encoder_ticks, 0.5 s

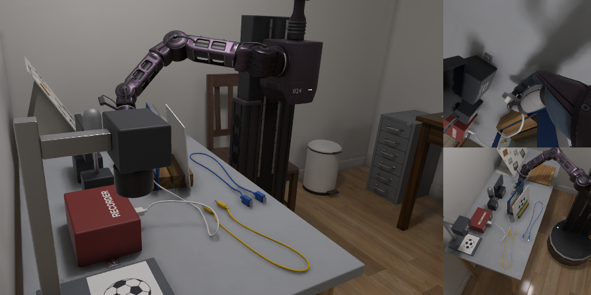R joints 76 136 -122 79 -7 36 -100, 72 -663 62, 95 -26 -17, -18 -2 -98, 9, tips 14 28 106, 18 50 106, 3 48 106, -10 46 102, -23 43 92. Torso joints 594. Base. Camera 1104 -910 445, -81 47 -35, 49 87 4
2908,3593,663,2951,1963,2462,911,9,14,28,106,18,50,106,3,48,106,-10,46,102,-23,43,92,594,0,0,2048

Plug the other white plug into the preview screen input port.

2973,3553,641,2888,1964,2470,894,0,13,34,104,18,47,105,3,45,105,-10,46,102,-23,43,92,594,0,0,2048
